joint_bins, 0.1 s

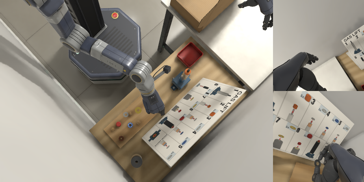R joints -2 19 -11 74 -19 -61 38, 573 -165 129, 3 -1 -100, 95 -32 4, 10, tips 18 29 107, 18 63 108, 6 45 65, -10 42 58, -21 41 53. L joints 3 54 12 81 -2 -98 -14, 619 274 405, 0 0 -100, -100 0 0, 96, tips 15 12 123, 21 -106 124, 4 -106 125, -13 -107 122, -28 -104 102. Torso joints 685. Camera 613 -333 1351, -12 13 -98, 73 68 0

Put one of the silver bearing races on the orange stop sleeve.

125 131 126 136 133 120 119 0 128 128 128 128 128 128 128 128 127 128 129 127 128 128 128 128 128 128 128 128 128 128 255 128 128 128 128 128 128 128 128 128 128 128 128 128 128 128 128
